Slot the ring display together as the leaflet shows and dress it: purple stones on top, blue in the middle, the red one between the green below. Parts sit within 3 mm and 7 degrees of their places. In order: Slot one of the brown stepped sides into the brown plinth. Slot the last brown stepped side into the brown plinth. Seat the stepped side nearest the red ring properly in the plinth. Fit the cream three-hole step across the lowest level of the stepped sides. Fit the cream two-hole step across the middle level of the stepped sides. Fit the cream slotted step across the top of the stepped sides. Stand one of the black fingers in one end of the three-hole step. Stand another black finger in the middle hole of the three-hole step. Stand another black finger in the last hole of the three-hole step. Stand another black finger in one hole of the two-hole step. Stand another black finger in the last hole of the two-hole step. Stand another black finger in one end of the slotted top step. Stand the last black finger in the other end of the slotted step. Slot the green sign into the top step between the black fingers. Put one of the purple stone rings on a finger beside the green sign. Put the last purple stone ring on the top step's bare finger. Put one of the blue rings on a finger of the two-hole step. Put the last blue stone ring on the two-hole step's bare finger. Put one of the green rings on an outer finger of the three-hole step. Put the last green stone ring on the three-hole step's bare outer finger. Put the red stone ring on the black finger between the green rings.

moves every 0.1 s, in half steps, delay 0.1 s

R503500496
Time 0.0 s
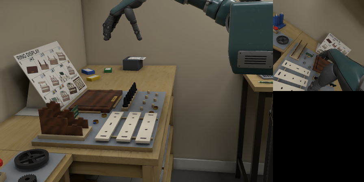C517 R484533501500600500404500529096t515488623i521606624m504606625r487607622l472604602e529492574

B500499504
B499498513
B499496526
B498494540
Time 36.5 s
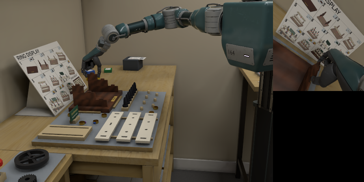C517 R439591600501600502401501517031t515514624i515575625m506545562r490543556l478542550e541528619

Rt500498500i500502500
R504492499t500497500i500502500
R504474499t500496500i500506500m500499504r500499502l501499502
R504456499t500498500m500499506r500498506l501499505
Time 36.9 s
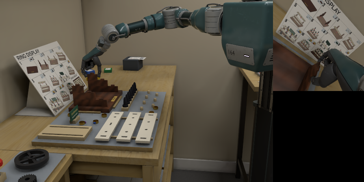C517 R438590600501600502401501517034t515512624i515578625m506545562r491542556l478541551e541528619

R502444498m500501507r499499505
R502444498m500500506
R502460498m500500505r500500502l500500502
Rm500499504r500500502
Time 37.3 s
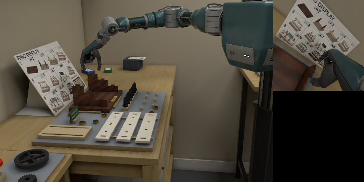C517 R439580600501600502401501517039t515510624i515583625m506544570r490541561l479540556e542527620

Rr500500502l500500502
Rr500500502
Rr500500502l500500502
Rr500500502
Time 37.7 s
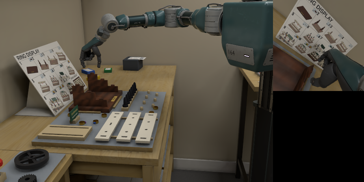C517 R439579600501600502401501517039t515510624i515583625m506543574r490541564l478540558e542527620

Rl501500501
Ri500501500m500500501
Rt500495501i502507501m500501512
Rt500487501i505511501m499513534
Rt500482499i506518499m499544546
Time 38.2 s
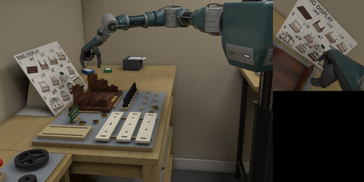C517 R439579600501600502401501517041t515508625i516586626m506543578r490541566l479540560e542527620

Rt500484498i506513499m501557536
Ri504510498m501545515
Rm501524502
hold
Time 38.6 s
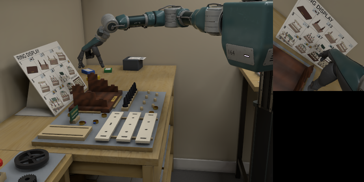C517 R439579600501600502401501517096t515489623i523604625m506597626r490541566l479540560e542527620

Rm500504499
R509494485t500505501i500495501m500494499
R521484461500500502500t500511501i500489501m500488499
R536482431t500513501i500488501m500488500
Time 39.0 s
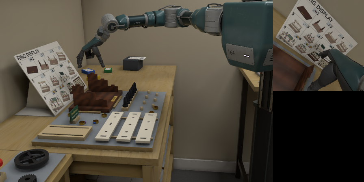C517 R439578599501600502401501517096t515489623i524604625m506604625r490541566l479540560e542527620

R548488409t500513500i500489500m500487500
R552496397t500512500i500489500m500488501
R552502395500500500500t500504500i500499500m500498500
R554506396500500502500t500509500i500496500m500496500r500500499l500500498
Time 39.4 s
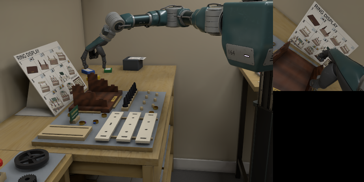C517 R447576582500600502401500517067t515506624i524588626m506587625r490541566l479540560e543527620

R554508396t500503500i500497500r500500501l500499500
R554510396t500502500i500497500r500500501
R552510395t500502500l500500501
R554514396498500500500t500499500i500499500
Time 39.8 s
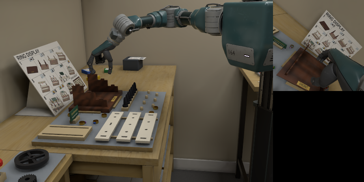C517 R457578561498600502401498517058t515511624i524585626m506584625r490540566l479539559e538527618

R554518396
R554520398500500502500
R552522397e429496449
R552524397e427492441
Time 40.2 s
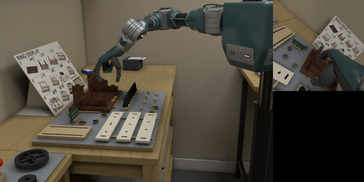C517 R467581540498600502402498517058t515511624i524584626m506583625r490540566l479539560e526529611

R552526397
R554534400
R553538402500500500500
R551544405
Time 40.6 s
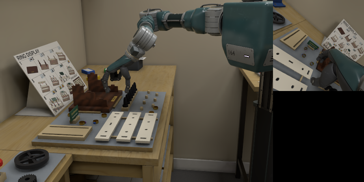C517 R476587520497600502402497517058t515511624i524584626m506583625r490540566l479539560e511529596

R548554411500500502500
R539560427
R529564450
R517550474
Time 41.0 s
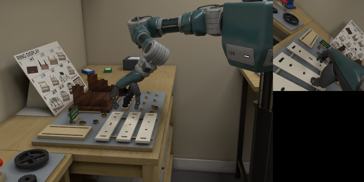C517 R485598502496600502402496517058t515511624i524584626m506583625r490540566l479539560e499537577

R508526491
R502504498498498502500
hold
hold
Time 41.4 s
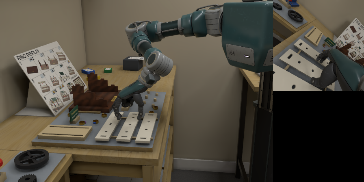C517 R486604499496600501402496517058t515511624i524584626m506583625r490540566l479539560e498541573

R502516498t500501500i500498500m500498500
R502532498t500504500i500499500r500500499
R502538498t501509500i500497500m500496500r500500498l500500498
R502530498t500502500i500499500m500499500r500499500l501500500
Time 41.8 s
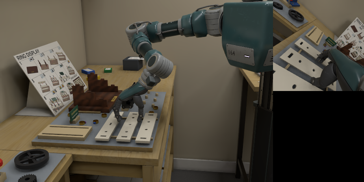C517 R486608499496600501401496516055t515512624i524583626m506582625r490541566l479539560e498542573

R502518498t500498500m500501500r500500501
Rr500500501l500500501
R502500498t500497500
hold
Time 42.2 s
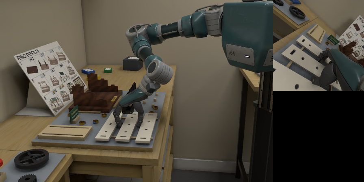C517 R486612498496600501401496516053t515514624i523581626m506582625r490540566l479539560e498544572

Rt500499500
hold
Rt500503500i500497500m500497500
Rt500505500i500495500m500495500
Rm500495500
Rt500504500i500495500m500495500
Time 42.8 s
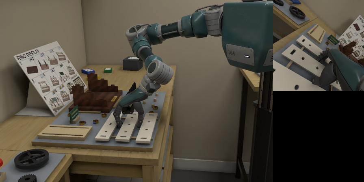C517 R486612498496600501401496516049t515515624i524579626m506579625r490540566l479539560e498545572

Rt500504500i500494500m500495500
Rt500501500i500498500m500499500
Rt500509499i500496499m500497499r500500498l500500499
Rt501518497i499493498m500493498r500500497l501500497
R502494500t502523495i499490498m500491497r500500497
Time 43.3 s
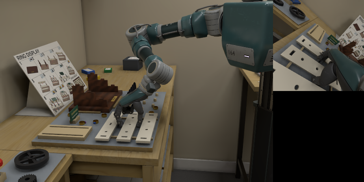C517 R486612498496600501401496516044t515516625i524575626m506576625r490540566l478539559e498545572

R502466500m500491497r500500497l501501497
R499436508t502522495i499488498m500489497r500500497
R488426534r500500497l500500498
R476434567r500500497l500500498
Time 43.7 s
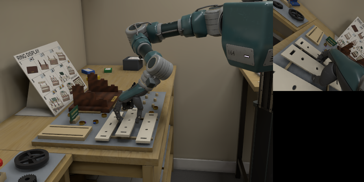C517 R486606499496600501401495516042t515519624i524575625m506575625r490540562l479540556e498542574

R466450594
R462464605r500501497l500501498
R461478609
R461482609500502500500
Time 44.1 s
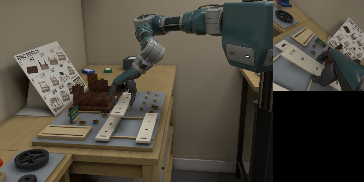C517 R480595516496600501401496517041t515518624i524575625m506575625r490540559l479540553e508534593

R461488611r499501499l500501498
R459492611
R459496613
R459498611r500501499
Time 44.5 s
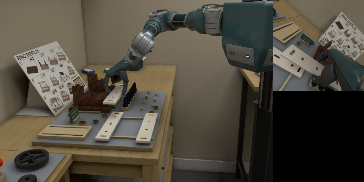C517 R472593539496600501402496517041t515518624i524575625m506575625r490542557l478542551e526530611

R461504611
R462510607500500500500
R468518590
R476522567
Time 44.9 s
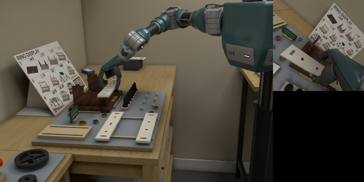C517 R464594562497600500402497517041t515518624i524575625m506575625r490542556l478542551e542528620

R488518534
hold
hold
hold
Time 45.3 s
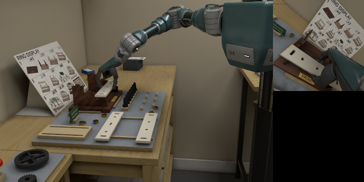C517 R460598571497600500402497517041t515518624i524575625m506575625r490542556l478542551e545527621

hold
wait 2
R502500500
R500504500500500498500
R500506500
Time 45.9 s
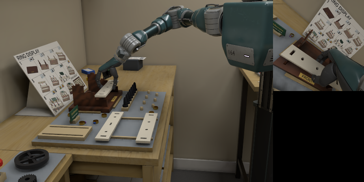C517 R460598571497600500402496517041t515518624i524575625m506575625r490542556l478542551e545527621

R498506498
R500506498
R502508498
R504508501
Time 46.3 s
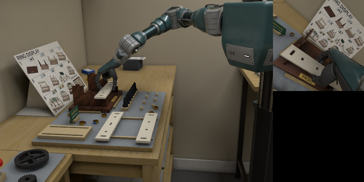C517 R459599571498600500402497517041t515518624i524575625m506575625r490542556l478542551e544528621

R502508500
R502508498
R502510498
hold
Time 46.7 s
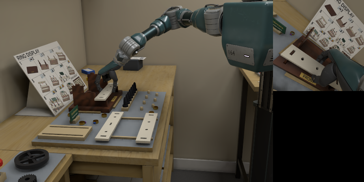C517 R459602571498600500402497517041t515518624i524575625m506575625r490542556l478542551e543528621

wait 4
Rt501511498i500494499m500495499
R502498498t500499500i500499500m500499500
Ri500501500m500501500
Rt500499500i500502500m500502500
R504496499t500499500i500503500m500503500
R504492499t500498500i500503500m500503500
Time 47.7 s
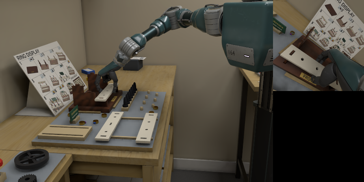C517 R459602571497600500402497517046t515516624i524576626m506577625r490542556l478542551e543528621

R505470493t500495500i500506500m500505500r500500503l500499503
R511450482r500499504
R531446450m500503500r500497504l501498506
R548458421502500500500r500499505
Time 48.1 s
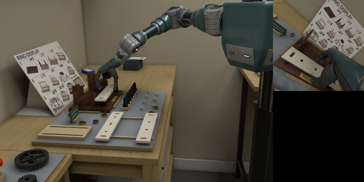C517 R460597570497600500402497517055t515512624i524582626m506582625r490542559l478541553e544527621

R559472401r500500504l500500503
R562482397r500501503l500500502
R562490397500500500500r500500502l500500502e438504469
R562496397r500500502
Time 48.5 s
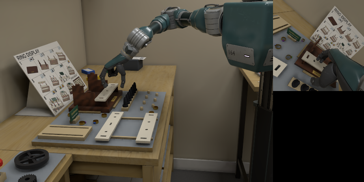C517 R470590552497600501402497517057t515511624i524583625m506583625r490541564l478540558e538528618

R562498395e418504445
R564504395r500500501e412506432
R562506397
R564510397
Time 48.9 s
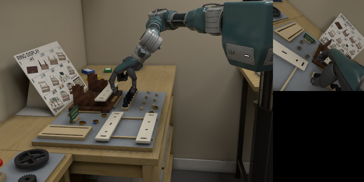C517 R482590531496600501402496517057t515511624i524583625m507583625r490541566l478540559e521529607

R564516397
R562522399
R559532401e434534373
R556540408e445516369
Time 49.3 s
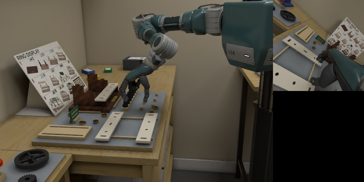C517 R494593510496600501402496517057t515511624i524583625m506583625r490541566l478540559e503535585

R544548430e460496392
R530550456e478490417
R516534480e491494458
hold
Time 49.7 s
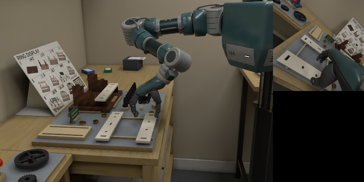C517 R502603495496600502402496517057t515511624i524583625m506583625r490541566l478540559e494536562

hold
hold
hold
R502516498500498502500e499496496
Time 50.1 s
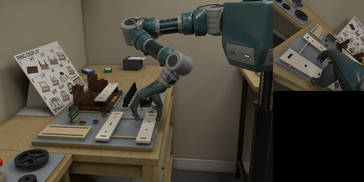C517 R503604495497600501402496517057t515511624i524583625m506583625r490541566l478540559e493536560

R502532498e497490483
R502538498
R502530498
R504518501
